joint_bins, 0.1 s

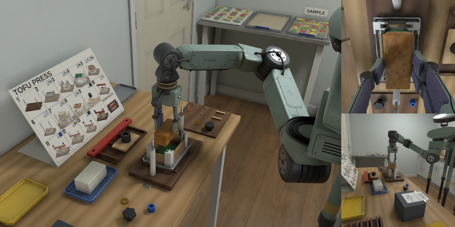R joints 64 110 -74 107 -65 98 -43, 663 -46 151, 0 0 -100, 100 1 0, 45. Torso joints 600. Base. Camera 234 796 802, 37 -76 -54, -89 -45 1

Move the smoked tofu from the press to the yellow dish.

117 130 125 117 128 129 128 92 128 128 128 128
